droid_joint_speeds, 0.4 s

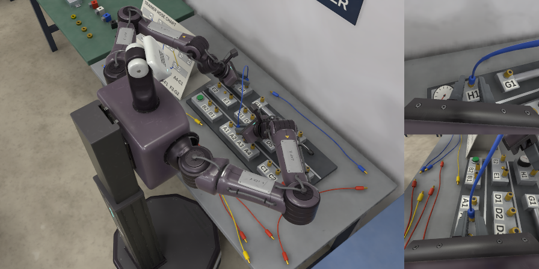R joints 96 64 -106 124 -39 25 57, 381 -56 81, -11 74 -66, 99 16 2, 12. L joints 92 57 -99 123 -43 -35 121, 552 123 86, 70 -24 -67, -34 -94 -1, 26. Torso joints 640. Base. Camera -255 -766 1333, 33 50 -80, 81 -59 -4

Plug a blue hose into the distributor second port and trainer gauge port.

[0.00, -0.01, 0.00, -0.01, 0.00, 0.01, 0.00, 0.76, 0.00, 0.00, 0.00, -0.01, 0.00, 0.01, 0.00, 0.76, -0.001, 0.000, 0.000, 0.000]
